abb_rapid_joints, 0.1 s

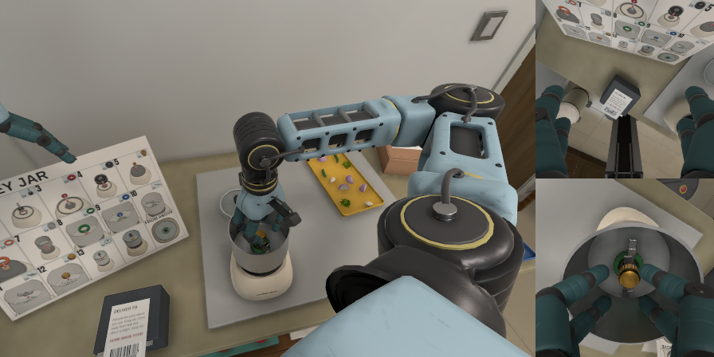R joints 70 83 -74 140 -95 89 152, 322 -266 203, 0 0 -100, 8 100 0, 27, tips 18 -22 131, 19 21 131, -19 22 131, -19 -22 131. L joints 111 -13 -105 22 -64 101 -55, 578 0 380, 0 0 -100, 0 -100 0, 112, tips 19 66 131, 19 -66 131, -19 -66 131, -19 66 131. Torso joints 818. Base. Head -46 46. Camera 110 -60 658, 47 -50 -72, -72 -69 0
T_ROB_R: MoveAbsJ [69.7,82.5,-74.3,140.3,-95.4,89.4,152.0], vmax, fine, tool0;
T_ROB_R: g_MoveTo 27.3;
T_ROB_R: Set_thumb [18.3,-22.2,130.8];
T_ROB_R: Set_index [18.6,21.3,131.2];
T_ROB_R: Set_middle [-18.6,22.0,131.0];
T_ROB_R: Set_ring [-18.6,-21.8,131.4];
T_ROB_L: MoveAbsJ [110.6,-12.6,-105.1,22.2,-64.4,101.4,-55.2], vmax, fine, tool0;
T_ROB_L: g_MoveTo 111.7;
T_ROB_L: Set_thumb [18.6,66.1,131.0];
T_ROB_L: Set_index [18.6,-66.1,131.0];
T_ROB_L: Set_middle [-18.6,-66.1,131.0];
T_ROB_L: Set_ring [-18.6,66.1,131.0];
Set_torso [817.7];
Set_base [0.0,0.0,0.0];
Set_head [-46.4,46.2];

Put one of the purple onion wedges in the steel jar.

T_ROB_R: MoveAbsJ [73.9,88.2,-69.4,137.8,-88.1,97.0,135.9], vmax, fine, tool0;
T_ROB_R: g_MoveTo 29.1;
T_ROB_R: Set_thumb [18.3,-23.0,130.7];
T_ROB_R: Set_index [18.6,22.6,131.1];
T_ROB_R: Set_middle [-18.6,23.5,130.9];
T_ROB_R: Set_ring [-18.6,-23.3,131.3];
T_ROB_L: MoveAbsJ [110.6,-12.7,-105.1,22.2,-64.4,101.4,-55.2], vmax, fine, tool0;
Set_base [0.0,0.1,0.0];
